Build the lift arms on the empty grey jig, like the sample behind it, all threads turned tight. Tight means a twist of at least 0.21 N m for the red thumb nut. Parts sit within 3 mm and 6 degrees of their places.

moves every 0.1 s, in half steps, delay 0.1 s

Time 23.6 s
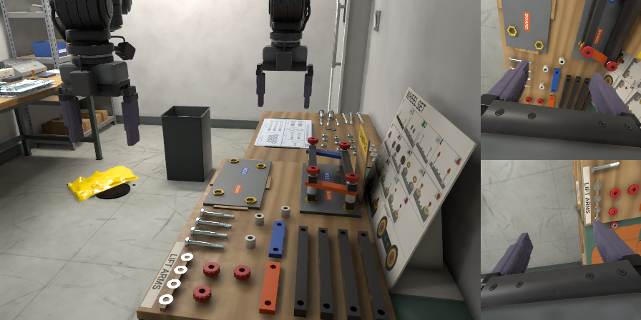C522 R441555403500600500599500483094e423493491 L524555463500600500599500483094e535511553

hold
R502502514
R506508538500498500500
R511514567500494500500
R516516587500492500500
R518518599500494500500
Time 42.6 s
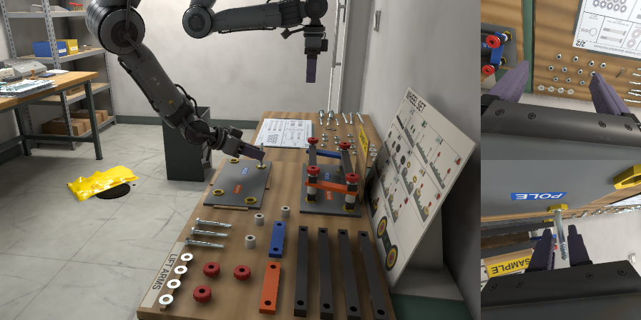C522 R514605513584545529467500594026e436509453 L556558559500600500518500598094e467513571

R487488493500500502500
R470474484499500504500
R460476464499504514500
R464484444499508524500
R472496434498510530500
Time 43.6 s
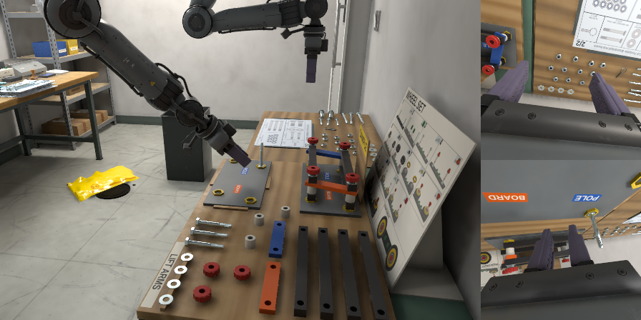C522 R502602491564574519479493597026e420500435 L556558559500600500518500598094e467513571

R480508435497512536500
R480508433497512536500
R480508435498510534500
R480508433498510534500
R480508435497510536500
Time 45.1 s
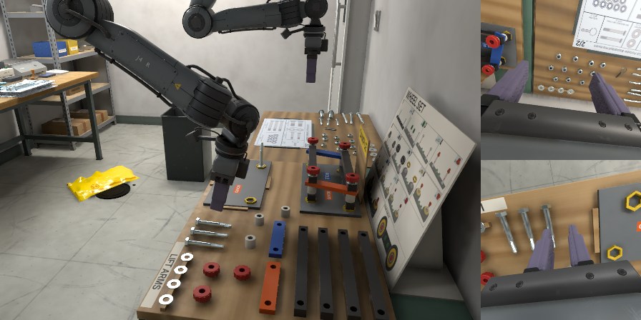C522 R485606437475597505516499599026e427504438 L556558559500600500518500598094e467513571

R498500491
hold
hold
R500502500504500513500
R500506500506498523500
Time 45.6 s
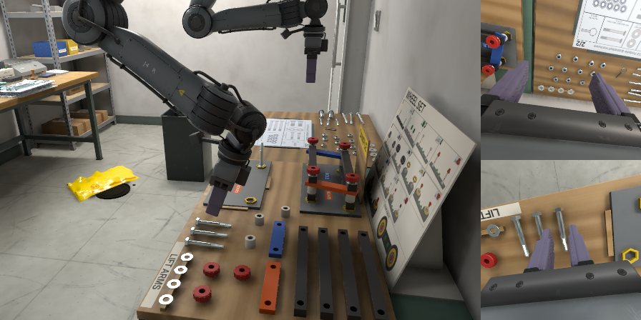C522 R484606433468595505518501598026e431507442 L556558559500600500518500598094e467513571

R503518505505498525500
R500530500504500521500
R498536498502500513500
R500536500
R500522500
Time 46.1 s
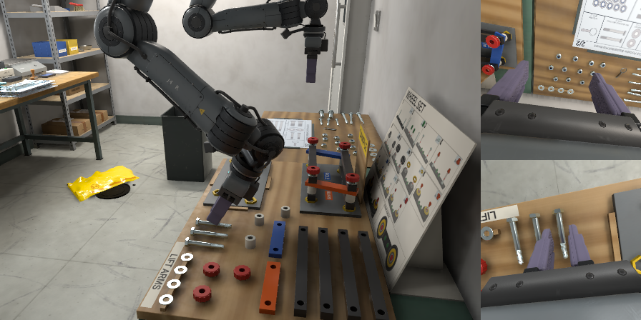C522 R484612433451587509517500599026e444513444 L556558559500600500518500598094e467513571

hold
hold
R500500500500500498474
hold
hold
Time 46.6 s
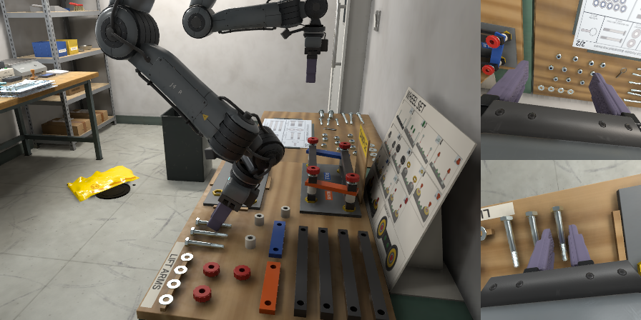C522 R484615433451587509517500599026e445513441 L556558559500600500518500598094e467513571

hold
hold
hold
hold
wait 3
R500478502
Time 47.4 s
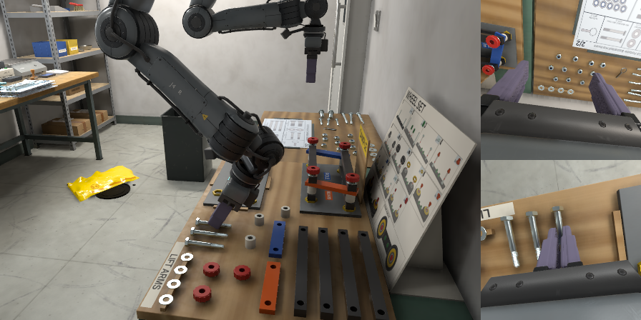C522 R484615433451587509517500599009e445513441 L556558559500600500518500598094e467513571

R502452502500498498500
R505436507502496490500
R508430510501496482500
R510442512501494474500
R514462513502492468500
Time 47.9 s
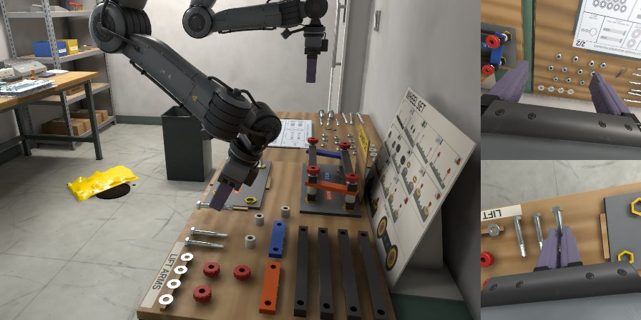C522 R485602435458590508515498599009e438510452 L556558559500600500518500598094e467513571

R516476513502492466500
R517486517504492466500e437464437
R517492519504492466500e437458413
R515496519505492464500e443452412
R516500521505492464500
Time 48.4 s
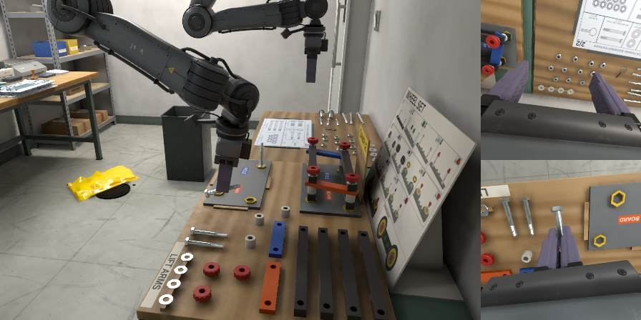C522 R489596439487599508505492600009e421501441 L556558559500600500518500598094e467513571

R517502519505490464500
R517504517503490464500
R517506517503492464500
R517506517503492464500
R517508517503492464500
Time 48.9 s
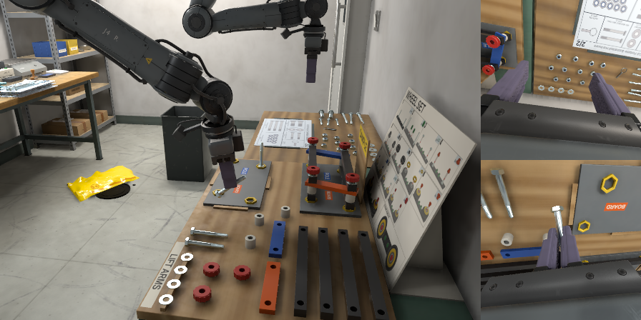C522 R494597444519597513494488599009e412490428 L556558559500600500518500598094e467513571

R515508517502492466500
R515508517502492466500
R515508517503492464500
R515508519505492464500
R515508519504492466500
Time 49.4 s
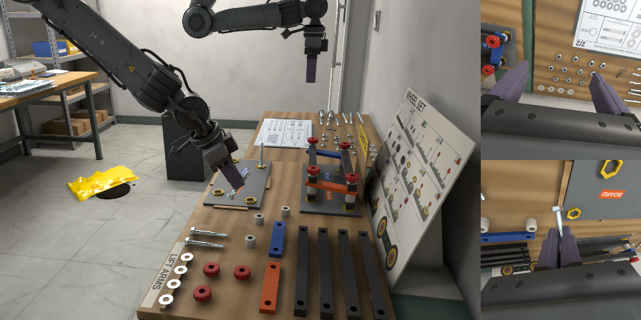C522 R499599450551584518481490598009e409488429 L556558559500600500518500598094e467513571

R515506519502492466500
R515506519502492466500
R515506519502492466500
R515504519502490466500
R512504521504490466500
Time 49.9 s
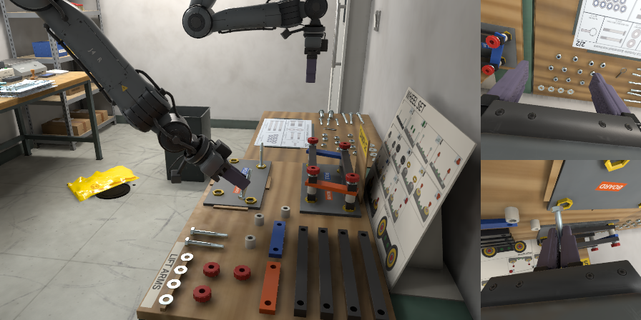C522 R502601455572565525472495596009e412491430 L556558559500600500518500598094e467513571

R509504516504492470500
R508502514503494476500
R505500507501498486500
R502500502501500496500
hold
